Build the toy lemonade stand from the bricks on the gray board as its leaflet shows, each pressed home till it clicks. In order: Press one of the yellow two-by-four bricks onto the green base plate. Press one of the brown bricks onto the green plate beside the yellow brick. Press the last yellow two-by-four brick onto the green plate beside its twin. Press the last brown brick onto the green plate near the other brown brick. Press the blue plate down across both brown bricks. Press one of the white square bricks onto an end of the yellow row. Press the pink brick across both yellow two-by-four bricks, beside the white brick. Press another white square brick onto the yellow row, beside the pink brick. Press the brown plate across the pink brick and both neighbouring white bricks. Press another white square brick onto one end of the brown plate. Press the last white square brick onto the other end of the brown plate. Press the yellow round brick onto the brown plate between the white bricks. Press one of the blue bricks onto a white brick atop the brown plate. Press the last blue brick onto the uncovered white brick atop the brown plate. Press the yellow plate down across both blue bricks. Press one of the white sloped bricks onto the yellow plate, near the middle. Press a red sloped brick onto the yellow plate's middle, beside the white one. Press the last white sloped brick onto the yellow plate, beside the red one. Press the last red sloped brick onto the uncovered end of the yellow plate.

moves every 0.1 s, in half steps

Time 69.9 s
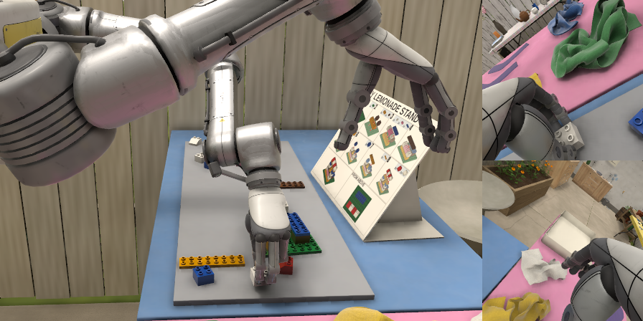C520 R546551405500600500600500509104t509490633i525612635m507613635r489613631e454532359 L510626448500600500479500598026t515470634i525428635m507428635r489456566e480539548

L508444547t504466486r500499497
L515450579t504466486r500499497
L519470606t504466486r500499497
L521490614500502502500t504466486r500499497
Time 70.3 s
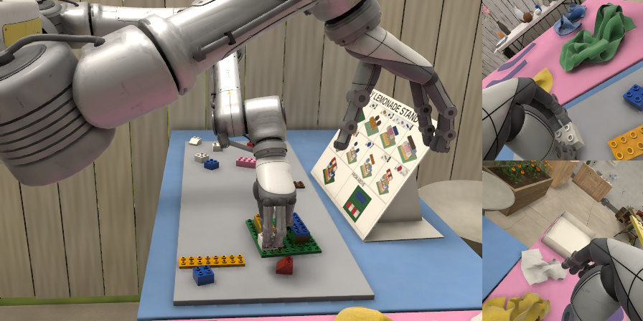C520 R546551406500600500600500509104t509490633i525612635m507613635r489613631e454532359 L514618467501600500479500598026t515470634i526428635m507428635r489455562e479529562

L521502604t503466486
L515510579t503466486r500499499e490502547
L508514547t503466486r500499499
L501512522t503466486
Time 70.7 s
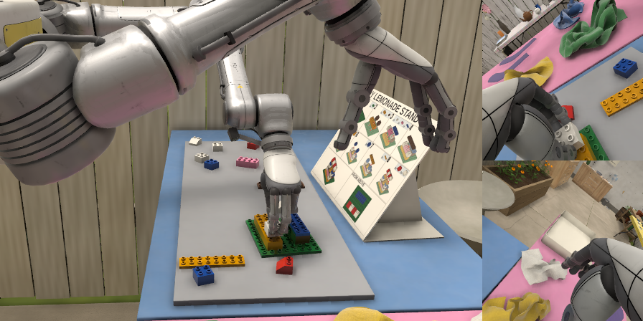C520 R546551406500600500600500508104t509490633i525612635m507613635r489613631e453532359 L517620480500600499480501598026t515470634i526428635m507428635r489454560e477528574

Lt503466486
Lt503466486
Lt503466486
Lt503466486
L498500502t503466486
